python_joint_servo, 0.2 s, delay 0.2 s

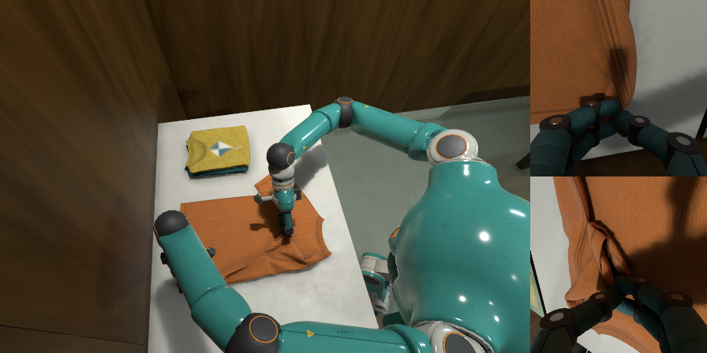R joints 95 48 -51 104 -78 81 -46, 436 18 819, -27 48 -84, 41 -73 -55, 0, tips 0 -3 142, 12 3 145, -12 3 144. L joints 135 51 -113 66 -72 84 155, 641 247 831, -2 27 -96, -47 85 25, 0, tips 0 5 142, 12 -6 144, -12 -7 145. Torso joints 330. Base. Camera 362 339 1660, 20 -48 -85, -94 -35 -2
right.servo_j([1.652, 0.831, -0.891, 1.818, -1.359, 1.420, -0.796])
right.gripper.move(0.000)
right.move_thumb(0.000, -0.003, 0.142)
right.move_index(0.012, 0.003, 0.145)
right.move_middle(-0.012, 0.003, 0.144)
left.servo_j([2.355, 0.897, -1.969, 1.158, -1.264, 1.465, 2.712])
left.gripper.move(0.000)
left.move_thumb(0.000, 0.005, 0.142)
left.move_index(0.012, -0.006, 0.144)
left.move_middle(-0.012, -0.007, 0.145)
torso.move(0.330)
base.move(0.000, 0.000, 0.000)

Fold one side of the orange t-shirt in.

right.move_thumb(0.000, 0.013, 0.133)
right.move_index(0.012, -0.010, 0.137)
right.move_middle(-0.012, -0.010, 0.138)
left.servo_j([2.359, 0.882, -1.972, 1.147, -1.269, 1.474, 2.714])
left.move_thumb(0.000, -0.010, 0.134)
left.move_index(0.012, 0.006, 0.139)
left.move_middle(-0.012, 0.008, 0.138)
